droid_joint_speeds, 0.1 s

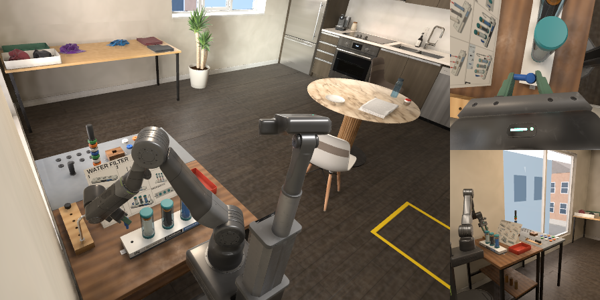R joints -58 45 91 -23 64 144, 409 296 166, 14 -44 -89, -95 -30 0, 44. Torso joints 479. Base. Camera -510 480 1141, 66 -50 -56, -55 -83 8

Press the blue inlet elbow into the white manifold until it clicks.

[-0.02, 0.28, 0.13, 0.01, -0.37, 0.29, 0.71, 0.000, 0.000, 0.000, 0.00]
